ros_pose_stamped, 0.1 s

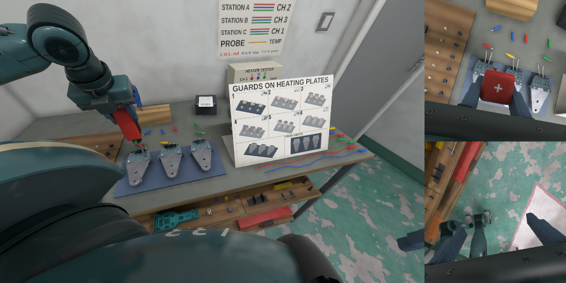R 346 -320 109, 0 0 -100, 0 -100 0, 110. L 275 421 223, 27 26 -93, 71 -70 1, 42. Base. Head 29 43. Camera 101 40 447, 64 36 -68, 49 -87 0
right_pose: {position: {x: 0.3456, y: -0.3198, z: 0.1092}, orientation: {x: -1.000, y: 0.001, z: -0.001, w: 0.000}}
right_gripper: {position: 0.1100}
left_pose: {position: {x: 0.2745, y: 0.4208, z: 0.2232}, orientation: {x: -0.905, y: -0.379, z: -0.180, w: 0.068}}
left_gripper: {position: 0.0418}
base: {forward: 0.0000, left: 0.0000, turn_left: 0.000}
head: {pan: 0.513, tilt: 0.751}

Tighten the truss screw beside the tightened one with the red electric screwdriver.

right_pose: {position: {x: 0.3459, y: -0.3196, z: 0.1093}, orientation: {x: -1.000, y: 0.001, z: -0.001, w: 0.000}}
left_pose: {position: {x: 0.2763, y: 0.4197, z: 0.2227}, orientation: {x: -0.895, y: -0.403, z: -0.176, w: 0.073}}
left_gripper: {position: 0.0301}
base: {forward: 0.0001, left: 0.0000, turn_left: 0.000}
